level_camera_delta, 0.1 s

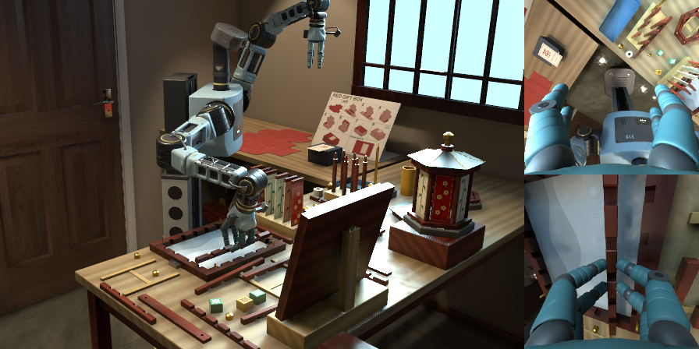R -69 716 1562, -23 95 23, 65 32 -68, 8, tips 19 -12 130, 19 12 130, -19 13 130, -19 -12 130. L 208 261 2239, 0 100 0, -14 0 -99, 112, tips 19 66 131, 19 -66 131, -19 -66 131, -19 66 131. Base. Camera 765, 0 30 95, 100 -2 0

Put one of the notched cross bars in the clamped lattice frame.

R501506501498500503492t500511495i500482491m500484493r500515493 L500500500500500500500 B500500500
